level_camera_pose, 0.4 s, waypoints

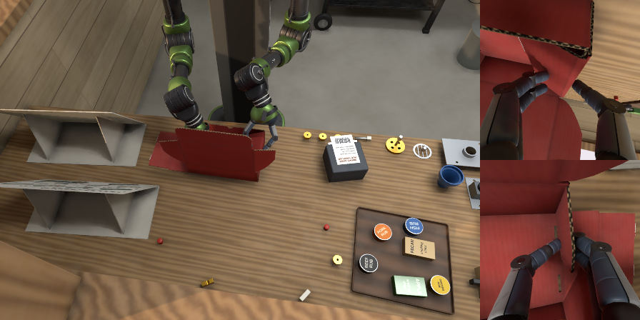R -218 1034 627, -25 91 -33, -97 -21 16, 0, tips 0 -5 144, 12 9 146, -12 8 147. L 18 977 628, -21 76 -61, 98 13 -17, 36, tips 0 27 146, 12 -25 146, -12 -27 147. Base. Camera 1057, -4 86 51, 100 4 0
R446758407475591467403479516000t500500500i500500500m500500500 L504744407479576439598513483036t500500500i500500500m500500500 B500500500

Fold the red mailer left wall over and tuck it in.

R446759407475591468403479515000t500522487i500482491m500479489 L504749407493584446598496482037i500499501
